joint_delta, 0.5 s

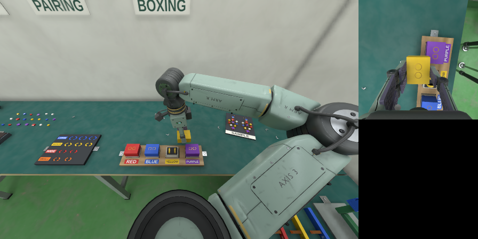R joints 67 109 -72 131 -69 99 -26, 561 -17 93, 2 -17 -99, -100 -6 -1, 47. Torso joints 574. Base. Head 0 45. Camera 237 0 506, 71 0 -71, 0 -100 0

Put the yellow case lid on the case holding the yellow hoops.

R443527501556546462648498 B500500500
